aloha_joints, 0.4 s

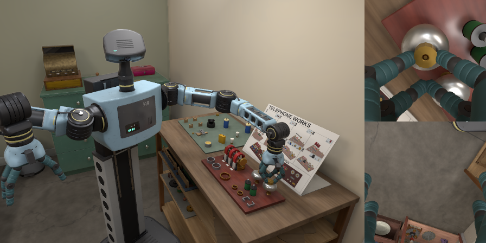R joints 61 125 -38 121 119 -103 -83, 250 -459 312, 0 1 -100, 0 100 1, 112, tips 19 -66 131, 19 66 131, -19 66 131, -19 -66 131. L joints 86 36 -93 56 -90 84 -125, 601 297 84, 0 1 -100, -82 -57 0, 17, tips 20 17 129, 19 -16 130, -19 -3 129, -19 6 129. Torso joints 691. Base. Camera 904 -580 735, -62 67 -41, 74 67 -1
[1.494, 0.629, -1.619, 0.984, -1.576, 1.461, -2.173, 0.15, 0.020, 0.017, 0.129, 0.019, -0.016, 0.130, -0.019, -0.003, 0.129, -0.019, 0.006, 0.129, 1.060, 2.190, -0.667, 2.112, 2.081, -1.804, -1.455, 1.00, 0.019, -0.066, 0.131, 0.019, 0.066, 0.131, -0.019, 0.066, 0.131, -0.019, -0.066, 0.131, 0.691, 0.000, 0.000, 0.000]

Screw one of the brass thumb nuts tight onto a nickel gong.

[1.494, 0.624, -1.618, 0.978, -1.574, 1.460, -2.194, 0.07, 0.019, 0.018, 0.129, 0.019, -0.017, 0.130, -0.019, -0.004, 0.129, -0.019, 0.007, 0.129, 1.057, 2.187, -0.668, 2.110, 2.080, -1.804, -1.455, 1.00, 0.019, -0.066, 0.131, 0.019, 0.066, 0.131, -0.019, 0.066, 0.131, -0.019, -0.066, 0.131, 0.691, 0.000, 0.000, 0.000]
